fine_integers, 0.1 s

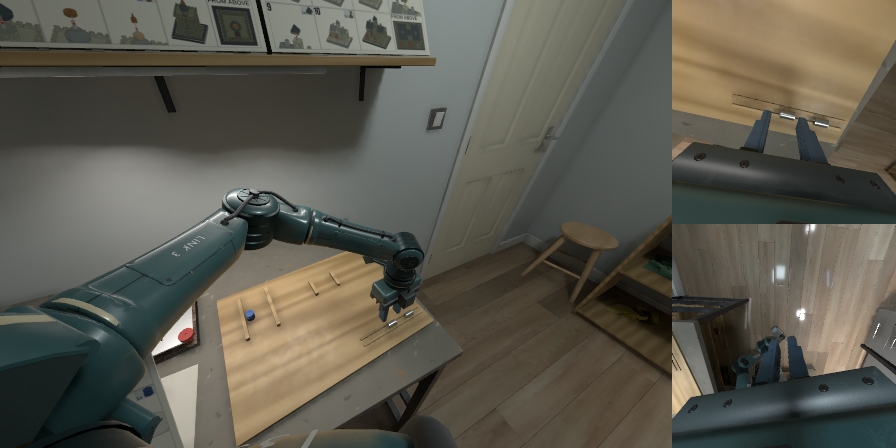R 286 -468 281, 0 -1 -100, -50 -86 1, 12. L 477 10 67, 0 1 -100, 76 -65 -1, 36. Base. Camera 111 28 582, 77 27 -58, 33 -94 0
28554,-46754,28058,30276,-8151,46,1200,47677,1045,6740,-28486,-13091,36,3568,0,0,0

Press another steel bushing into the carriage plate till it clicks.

28631,-46691,28067,30262,-8142,29,1200,47735,1111,6702,-28493,-13104,43,3568,-36,-258,-250
